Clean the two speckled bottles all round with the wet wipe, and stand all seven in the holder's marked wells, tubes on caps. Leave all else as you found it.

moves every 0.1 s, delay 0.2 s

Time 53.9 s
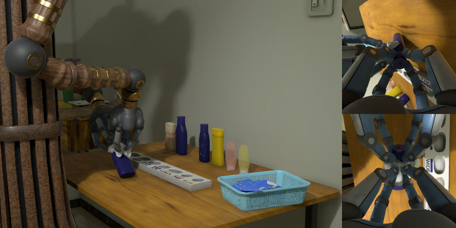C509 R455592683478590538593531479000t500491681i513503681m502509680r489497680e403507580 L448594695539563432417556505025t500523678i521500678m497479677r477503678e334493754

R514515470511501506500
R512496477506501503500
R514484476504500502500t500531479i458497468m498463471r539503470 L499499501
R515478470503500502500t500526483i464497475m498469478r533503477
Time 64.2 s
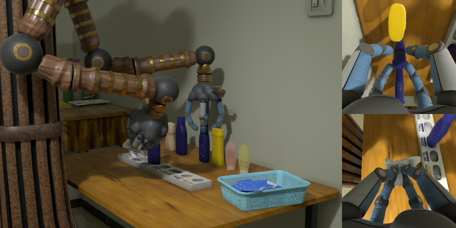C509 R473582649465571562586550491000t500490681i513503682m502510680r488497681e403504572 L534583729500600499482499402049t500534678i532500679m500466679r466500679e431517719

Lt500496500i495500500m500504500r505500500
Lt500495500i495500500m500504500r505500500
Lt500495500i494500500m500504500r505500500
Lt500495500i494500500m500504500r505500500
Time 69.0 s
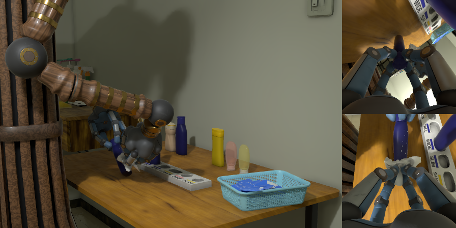C509 R467597657462566566584553495000t500490681i513503682m502510680r488497681e406507576 L448592693538563432585504552024t500522678i520500679m500478678r476500679e335501706

R491518514t500520489i473497484m498477486r525503485 L500502500
R492514512498501499500t500522487i469497480m498474483r528503482 L500502500501501499500
R488495520491500495500t500525484i466497477m498470479r532503478 L500501500502503497500
R481478532484500491500t500528482i462498473m498468476r535503475 L500501499502504496500
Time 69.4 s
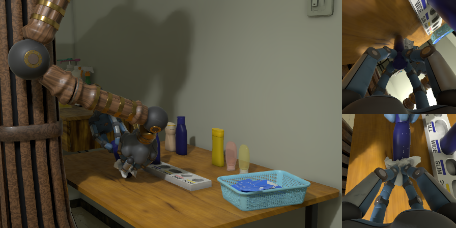C509 R463605664463567564585552494000t500490682i513503682m502510680r488497681e407508578 L448593693538562432585504552024t500522678i520500679m500478678r476500679e336502706

R477469541481500489500t500530480i459497470m498464473r538503472 L501501498502505495500r537502476
R478469544482500489500t500532478i456497467m498461469r541503468 L502501497503506493500
R486480532488500492500 L502500496503506493500
Rt500531478i457497467m498462470r540502469 L502499494502505495500i461499474m497532479r535503477
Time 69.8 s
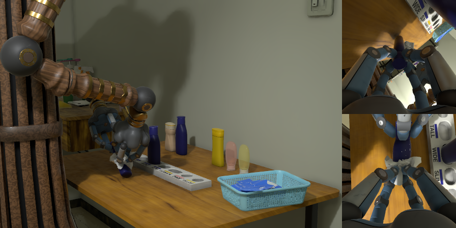C509 R457597674472583548590540484000t500491681i513503681m502510680r488498681e401505577 L448593694538563432588497547024t500522678i521501679m501478677r478500678e336502707

R504511491505500503500t500532478m498461469r541503468 L502499495502504496500i460498472m497533478r535501476
R510525474513500508500 L502499495502503496500
R510524475511500506500 L502498495501503497500
R505512491504501502500 L503498496501503497500
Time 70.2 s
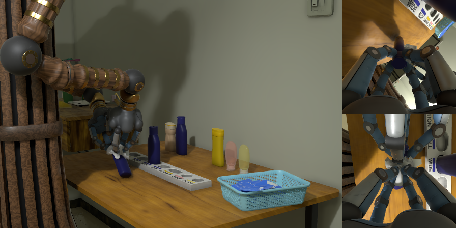C509 R454593680476588542592534481000t500491681i513503682m502510680r488497680e401505578 L448594694538563432591488540024t500522678i522502680m503478677r478499678e335501709

R495495512494500497500 L503500497501503496500
R488482528487500493500 L502500497501503497500
R489483526489500493500 L501500497500502497500
R496494512496501497500 L502499496500502498500
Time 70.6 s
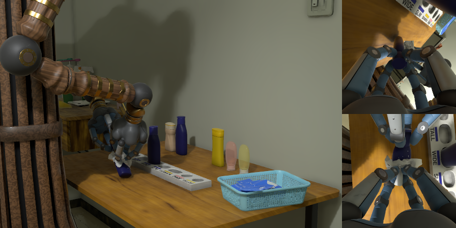C509 R456597675473584547591539484000t500491681i513503682m502510680r488497680e401505577 L448594694538563432592482535024t500522678i522502680m503478677r478498678e335501709

R504512490506500503500 L502499496499499501500
R512527471514500509500 L503498495497496503500
R518538461518500511500 L503498496496495504500
R520540463520500511500 L502498497497496505500
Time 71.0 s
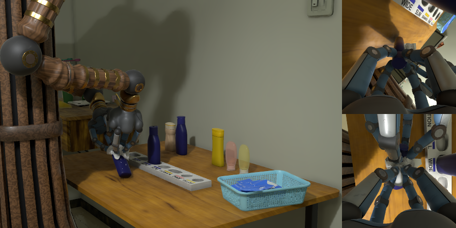C509 R454594680476587543592535482000t500491681i513503682m502510680r488497680e401506578 L448594694538563432592481534024t500522678i522502680m504478677r479498678e335501710

R515530474515501508500 L502499497499500501500e500500503
R508516491 L502500498502505494500e498500507
R496499510495500497500 L501501499504507492500
R485482526485500492500 L500502499504507492500
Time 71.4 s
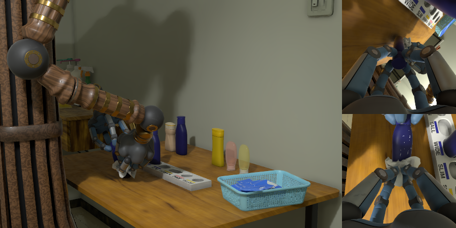C509 R461606665464568564585552493000t500490681i513503682m502509680r489497680e407508577 L448593693538563432591486538024t500522678i522503680m504478677r479497678e335501709

R480470538481500489500 L501502498502506493500
R480467542481500488500 L502501497501504495500
R484473535485500490500 L502500496502505495500
R492486520 L502499495504507492500
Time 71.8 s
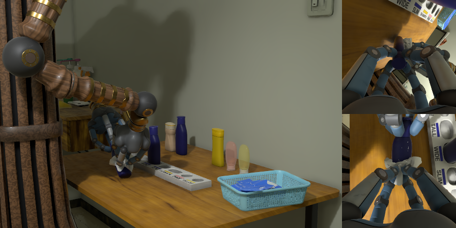C509 R457600673470581551589542485000t500491681i513503681m502510680r488497680e403506576 L448594694538563432592474527024t500522678i522503680m504478677r479498678e334501711

R502505499502500501500 L502499496504507492500
R510523479511500507500t500531479i458497468m498462471r540503470 L502499496503506494500
R516536465517500511500t500532478i457497467m498461470r540503469 L503499496502505495500
R519540462520500512500 L503499497502504495500
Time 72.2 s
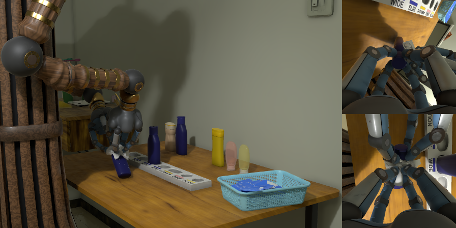C509 R454593681477588541592533481000t500491681i513503682m502510680r489497680e402506578 L447594694538563432592464517024t500522678i522502680m504478677r479498678e334501713

R518535468518501510500r541503469 L503499497503504494500
R511519484510501505500 L503500498504506492500
R505504498502500501500 L501502498506511488500
R505496504498500499500 L500502498511519479500e498498517
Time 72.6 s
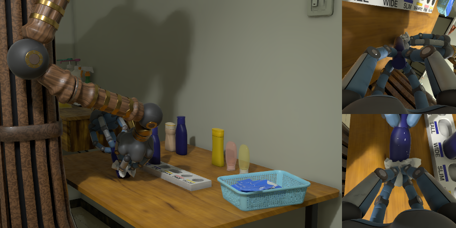C509 R461606667464569563586551492000t500490681i513503682m502509680r489497680e408508576 L448594693538563432589456509024t500522678i522502680m504478677r478498678e333501714

R507494505 L500501498513523475500i461499473m500532478r536500476
R505496503499500499500t500531479i457497468m498462471r540503470 L500501499508514484500
Rt500532478i456497467m498461470r541503469 L500501499503504495500i461501474m501533478r536498476
Ri457497467m498462470r540503469
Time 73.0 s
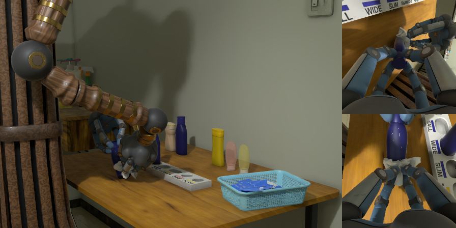C509 R463606667464568563585552493000t500490681i513503682m502509680r488497680e409509577 L448594693538562432573434480024t500522678i521501679m501478677r478500678e333500720

hold
L501501499501501498500
L500500499507511487500
R499502500 L500500499514522475500
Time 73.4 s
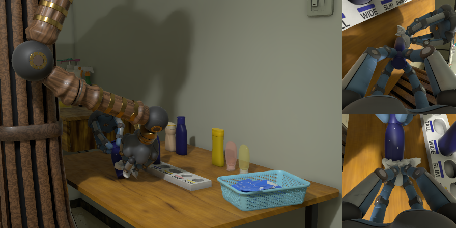C509 R464605667464569563586551492000t500490681i513503682m502510680r489497680e409509577 L448594693538563432569432476024t500522678i522502680m502478677r478499678e332500721

R499504499501500501500 L500500500514522475500
R498506501 L500500500510516482500i461503473m503533478r536496476e498498514
R491495514493500496500t500529481i461497472m498466475r536503474 L501501500505507492500i463505474m506533478
R482479529484500491500t500525484i466497477m498471480r531503479 L501501500501499500500t499475485i464508475m510533478r538491475
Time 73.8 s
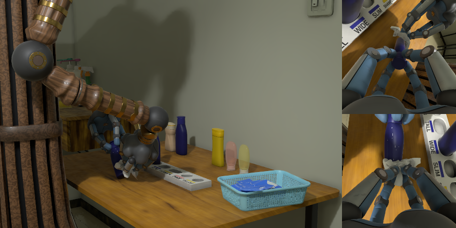C509 R464605666464568563585552493000t500490681i513503682m502509680r489497680e410509577 L447593693538562432539422451024t500522678i521499680m498478677r477502678e332499726

R475470539481500489500t500521487i471497482m498476484r526503484 L501501499498496504500
R473469540482500489500i470497481m498474483r527503483 L502500498497494505500
R481479530488500492500t500522486i469497480m498473482r528503481 L503499497497494505500t499477486i462508473m506535476
R493493514t500523486i468497479m498472481r530502480 L503499496497495504500t499479487i460506472m501536476
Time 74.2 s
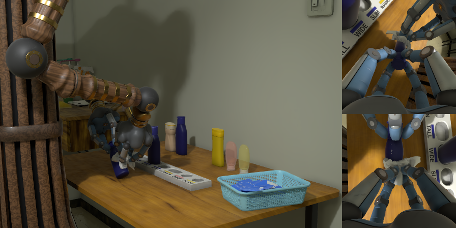C509 R459598675472583549590540484000t500491681i513503682m502510680r488497680e405507576 L447594693537563432536422448024t500520678i521499680m500476678r477499678e331499727

R506510494504500502500t500524485i467497478m498471480r531503479 L503499496497496504500t500478486i458497471m492536476r532508478
R517524478512500507500i466497477m498470479r532503478 L502499496498497504500
R517524478511501506500t500525484i465497476m498469479r533503478 L501499496499498503500
R509515490t500526483i464497474m498468477r534503476 L501498497498498503500
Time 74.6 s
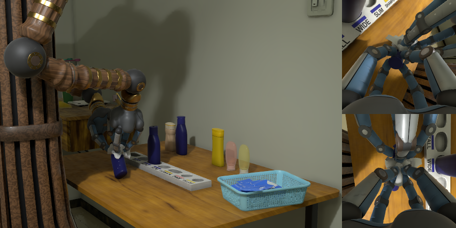C509 R455593681476588542592534482000t500491681i513503682m502510680r488497681e404507577 L447594694538562432545423455023t500519677i524503681m510476678r482491676e332499725

R494500507495500497500t500527482i463497473m498467476r535503475 L501498498498497503500
R482485523487500493500t500528482i462497473m498466475 L502499498498497502500
R482484523488500493500t500528481i461497472m498465474r537502473 L502499497498498502500
Rt500529481i460496471m498464473r538502472 L502498497498498502500
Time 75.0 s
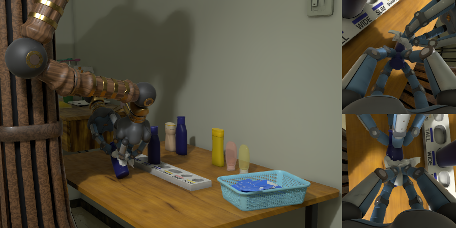C509 R459597677472583548591539484000t500491681i513503682m502510680r488498681e405507576 L447594693538563432551425459024t500519677i523500681m504476679r479496677e332499724

R505511492505500503500t500529480i459497469m498463472r539502471 L502498497500500499500
R517527474513500508500t500530479i458497468m498462471r539503470 L502498497502503496500
R522537464518500511500t500531479i457497467m498461470r540503469 L502497497503505495500
R522542462520501511500t500531478m498461469 L502497498502505495500
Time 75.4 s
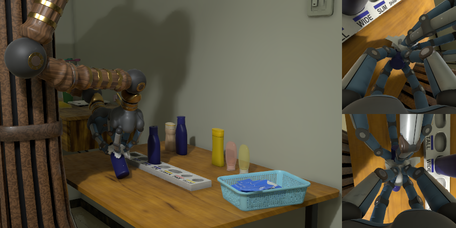C509 R455593681476587542592534482000t500491681i513503682m502510680r488497680e405507577 L447594693538563432553425461024t500519677i523500681m504475679r479496677e332499723

R517534472516501508500r540503469 L502498498500501498500
R507520489 L501499499497496504500
R495503507496500498500t500532478 L501500499495493508500i463503473m504534477r537498476e501501497
R483485525486500492500 L501501500495493507500
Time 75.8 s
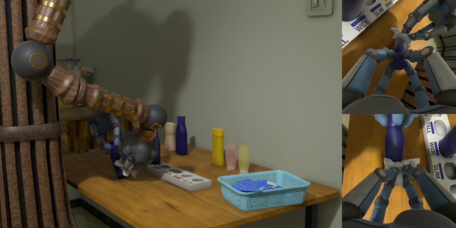C509 R464605667464568564585552493000t500491681i513503682m502510680r489497680e410509576 L448594693538563432547424456024t500520678i520497680m497477678r476501678e332499724

R475472536481500489500 L501501499496494506500
R471467539481500489500 L502500497497495505500
R474472532484500491500 L503499497497495504500
R484486518492500495500 L504499497496493506500m501536477r537502476
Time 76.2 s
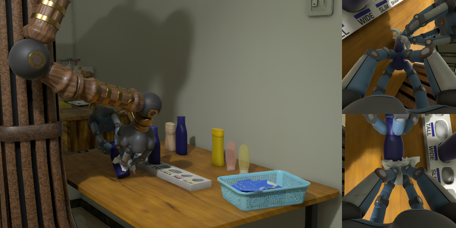C509 R461600674470580551590542486000t500491681i513504681m502510680r489498680e407507575 L447594693537563432560427466024t500520678i520497679m498476678r476500678e332499723

R499503501501500500500 L504499497496493507500
R511520482511500507500 L503499496498497503500
R519534468517500511500 L503499496500501498500
R522540463519500512500 L502498497502503496500
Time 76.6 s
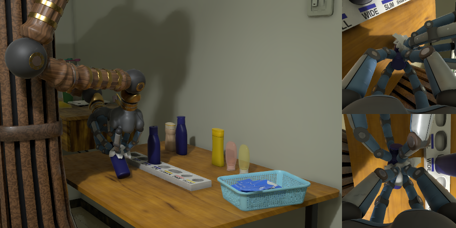C509 R455593682478589540593532481000t500491681i513503681m502510680r489498680e405507576 L447594693538563432569432475024t500520678i521497680m499476678r477499678e332500721

R518534470517501509500 L502498497502503496500
R503509496503501501500 L502499497499500500500
R492491515492500495500 L501501499497496504500i463504474r538497475
R496502504499500499500 L501501499496493507500
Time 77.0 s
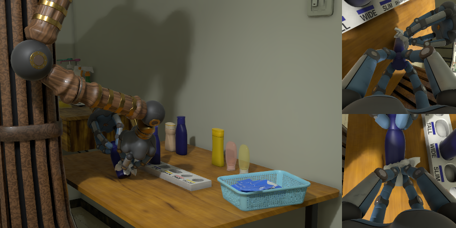C509 R463605668465570562586550492000t500491681i513503682m502510680r489497680e410509575 L448594693538563432565430472024t500521678i519496679m496477678r476502679e332500721

R506520485509500505500 L501501498495492508500
R506519485509500505500 L502501497495492508500
R499506498502500501500 L502501497495493508500e501500497
R488489516490500495500 L501501498496494506500
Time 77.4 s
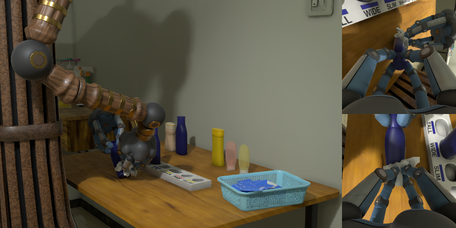C509 R463606668465570562586551492000t500491681i513503682m502510680r489497680e411509575 L447594693538563432574435481024t500521678i520497679m497477678r476502679e333500719

R479474530482500490500 L501502498498496504500
R474467538481500488500 L501501497498497503500
R475467537482500489500 L501500497498497502500
R484479524489501493500 L503500496498497502500
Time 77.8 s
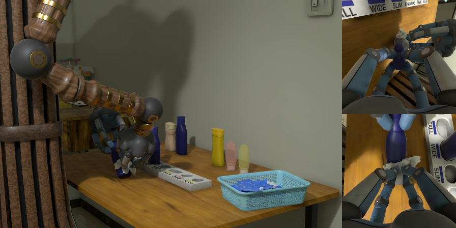C509 R460602672469578554589544487000t500491681i513504681m502510680r489498680e408507574 L448594693538563432581442491024t500521678i520498679m498477678r476500679e333500718

R494495508497501498500 L504500496498497503500t500476485i462501474r537501476
R505514488507500505500 L503499497498498502500
R514530472515499510500
R516527468515500509500
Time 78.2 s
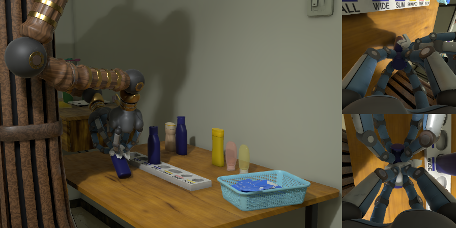C509 R454593681479589539593531480000t500491681i513504681m502510680r489498680e405507575 L447594693538563432583445496024t500520678i521498679m500477678r477499678e333500717

R514510475510501505500
R513493479505500503500
R514482475503500502500t500526483i463497474m498467477r534502476 L500499501
R516477470503500501500t500520488i471497482m498475484r526502484 L500499502i461501472
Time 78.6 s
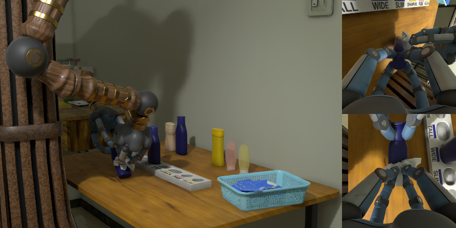C509 R460600671469577556588545487000t500491681i513503681m502510680r489498680e407506572 L448594692538562432584445496024t500521678i521498680m499477678r477500679e333500717

R519474466503500502500 L500499502
R520474466503500502500t500523486i468497479m498472481r530503481 L500497499
R518475468503500502500t500526484i464497475m498468478r533503477 L500498499
R513482477502500502500t500528481i461497471m498465474r536503473 L500499500
